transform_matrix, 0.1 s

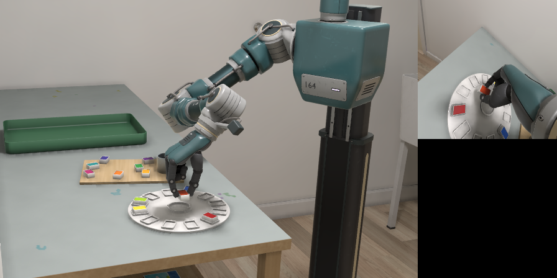R 548 -78 79, 0 0 -100, 88 -48 0, 8, tips 16 31 125, 15 64 126, 7 43 69, -10 41 61, -21 40 55. Base. Camera 1490 767 601, -74 -61 -30, -64 77 3
matrix: 0.479 0.878 -0.004 0.548 0.878 -0.479 -0.002 -0.078 -0.004 -0.003 -1.000 0.079; gripper: 0.008; thumb: 0.016 0.031 0.125; index: 0.015 0.064 0.126; middle: 0.007 0.043 0.069; ring: -0.010 0.041 0.061; little: -0.021 0.040 0.055
base: 0.000 0.000 0.000

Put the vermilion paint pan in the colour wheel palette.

matrix: 0.502 0.865 0.000 0.559 0.865 -0.502 0.005 -0.045 0.004 -0.002 -1.000 0.058; gripper: 0.000; thumb: 0.017 0.037 0.124; index: 0.016 0.058 0.124; middle: 0.007 0.043 0.068; ring: -0.010 0.041 0.060
